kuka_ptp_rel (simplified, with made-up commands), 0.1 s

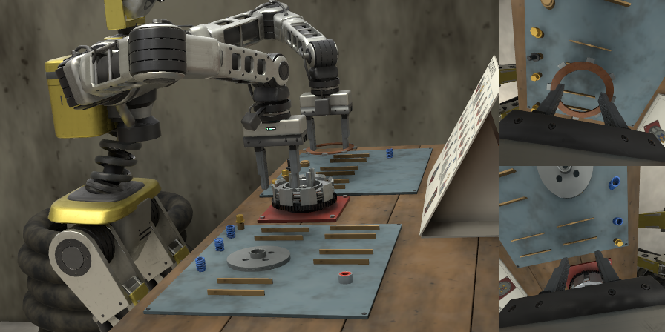R joints 105 41 -110 118 -85 75 -16, 377 -139 95, 1 1 -100, -100 -1 -1, 48. L joints 106 57 -116 117 -87 76 -33, 390 240 81, 0 0 -100, 100 0 0, 65. Torso joints 391. Base. Camera 801 -1585 471, -31 93 -22, 95 29 -10

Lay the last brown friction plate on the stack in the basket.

R: PTP_REL {A1 -0.21, A2 4.07, A3 -0.79, A4 0.70, A5 -1.11, A6 0.15, A7 -3.12}
L: PTP_REL {A1 -0.41, A2 -3.89, A3 1.35, A4 -0.12, A5 0.73, A6 0.09, A7 3.67}
L: GRIP(70.3)
